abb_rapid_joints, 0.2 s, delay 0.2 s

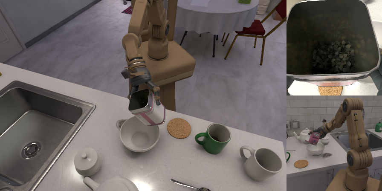R joints 47 22 111 81 34 4, 438 -239 182, 80 -13 -59, -48 -72 -49, 67, tips 0 -44 122, 10 38 123, -10 38 123. Torso joints 504. Camera 787 -390 627, -64 26 -73, 40 92 -2
MoveAbsJ [46.8,21.8,110.7,81.3,34.3,4.5], vmax, fine, tool0;
g_MoveTo 67.4;
Set_thumb [0.0,-44.0,122.3];
Set_index [9.7,37.8,123.1];
Set_middle [-9.7,37.8,123.1];
Set_torso [503.8];

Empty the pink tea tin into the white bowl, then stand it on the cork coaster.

MoveAbsJ [36.6,26.2,112.5,100.5,31.4,1.5], vmax, fine, tool0;
g_MoveTo 52.7;
Set_thumb [0.0,-15.8,118.6];
Set_index [9.7,13.9,119.2];
Set_middle [-9.7,13.8,119.1];
